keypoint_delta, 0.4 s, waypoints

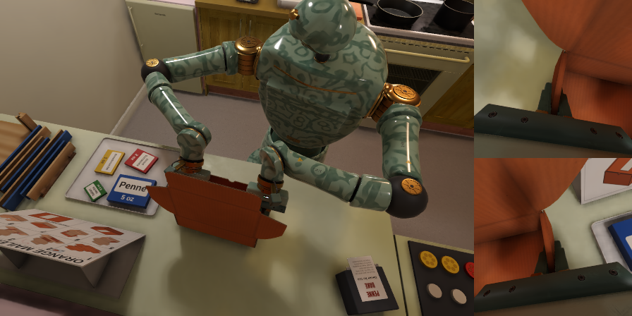R -131 667 287, -16 79 -60, -96 1 27, 8. L 85 666 227, -16 79 -60, -96 1 27, 8. Base. Camera 711, 3 82 57, 100 -4 0

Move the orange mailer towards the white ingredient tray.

R460511488535498493482499501 L466513500481500502535500493 B500500500
